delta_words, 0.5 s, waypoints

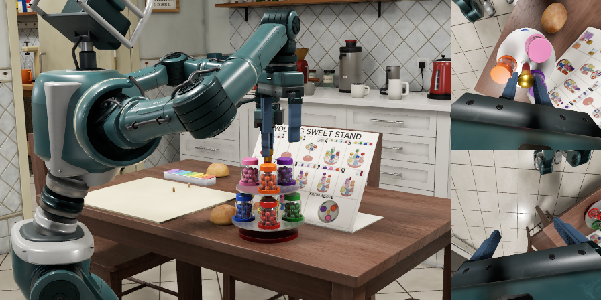R 105 205 1289, -1 100 0, -37 0 93, 110. L 110 337 1775, 0 100 -1, 31 0 95, 31. Base. Camera 575, 0 18 98, 100 2 0

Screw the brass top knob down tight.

R right 0 L right 0 tipaway 1 cw 64 tipright 1 close 9 B500500500
